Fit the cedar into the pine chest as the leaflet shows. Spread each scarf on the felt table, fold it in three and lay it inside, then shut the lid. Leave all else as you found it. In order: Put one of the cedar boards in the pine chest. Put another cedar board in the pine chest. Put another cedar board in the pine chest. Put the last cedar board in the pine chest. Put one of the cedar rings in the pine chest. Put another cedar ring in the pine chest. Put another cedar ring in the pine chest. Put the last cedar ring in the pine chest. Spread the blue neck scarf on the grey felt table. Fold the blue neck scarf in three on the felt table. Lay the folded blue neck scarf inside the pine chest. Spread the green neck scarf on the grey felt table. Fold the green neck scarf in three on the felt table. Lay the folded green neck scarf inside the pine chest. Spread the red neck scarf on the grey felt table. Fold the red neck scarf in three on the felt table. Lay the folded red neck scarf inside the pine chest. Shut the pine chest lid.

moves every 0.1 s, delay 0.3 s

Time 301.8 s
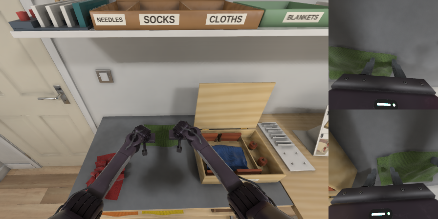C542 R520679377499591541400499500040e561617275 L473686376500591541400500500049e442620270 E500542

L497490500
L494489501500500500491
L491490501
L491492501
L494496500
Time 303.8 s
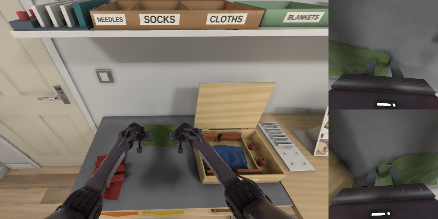C542 R521687378494593538400494500040e559616276 L468687378506593537400506500040e442619271 E500542

R498500499 L503499499
R497500498500500500491 L504499499501500500485
R496500498 L504500499
R497500498500500500496 L504500499500500500492
R496500499 L505499499
R496501499500500500493 L505500498500500500495
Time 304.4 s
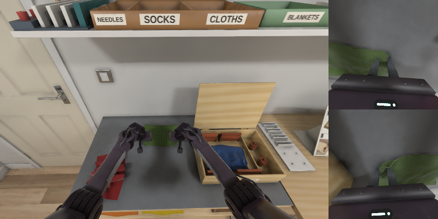C542 R520687378494592538400494500021e558616277 L469686378506593538400506500023e442619271 E500542

R496500499 L504500498
R496500498500500500497 L504501498500500500496
R496501499 L504500499
R496501499 L503500499499500500503
hold
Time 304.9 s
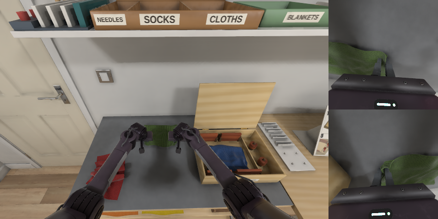C542 R518686378494592538400494500010e557616277 L471686378506592538400506499011e443619272 E500542

L501501499500500500500
R499500498500500500496
L500500498500500500495
hold
hold
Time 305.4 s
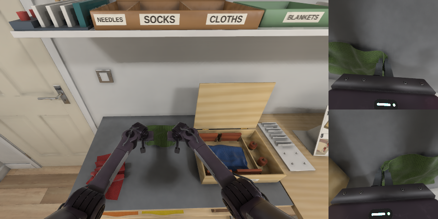C542 R517686378494592538400494500007e556615277 L473686378505593537400506499005e444619272 E500542

L500500499
hold
hold
hold
hold
